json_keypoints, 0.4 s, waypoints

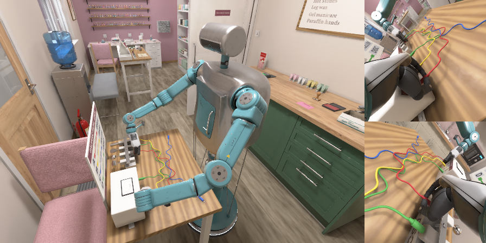R 505 -125 859, 4 0 -100, -5 100 -1, 0, tips 18 37 105, 19 57 107, 7 45 62. L 507 242 859, 5 0 -100, 6 100 0, 0, tips 20 -37 105, 18 -57 108, 7 -45 63. Base. Camera 517 741 1640, -28 -79 -55, -94 33 0
{"right": {"points": [500.6, -124.6, 978.9, 505.3, -135.1, 859.0, 504.3, -115.1, 858.9], "thumb": [18.2, 37.1, 105.4], "index": [18.6, 57.2, 107.0], "middle": [6.8, 45.0, 62.4]}, "left": {"points": [500.3, 241.9, 979.3, 507.3, 251.8, 859.5, 506.0, 231.8, 859.4], "thumb": [19.9, -37.5, 105.0], "index": [18.4, -57.2, 107.5], "middle": [6.6, -45.3, 62.7]}, "base": [0.0, 0.0, 0.000]}

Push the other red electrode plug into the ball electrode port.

{"right": {"points": [499.5, -124.8, 979.1, 504.2, -136.3, 859.3, 503.1, -114.2, 859.1], "thumb": [19.0, 34.2, 105.7], "index": [18.4, 59.3, 106.3], "middle": [6.8, 45.0, 62.3]}, "left": {"points": [498.6, 242.1, 979.0, 505.5, 253.3, 859.2, 504.1, 231.1, 859.1], "thumb": [19.7, -34.3, 105.4], "index": [18.2, -59.3, 107.2], "middle": [6.7, -45.4, 62.7]}, "base": [-0.1, 0.0, 0.000]}
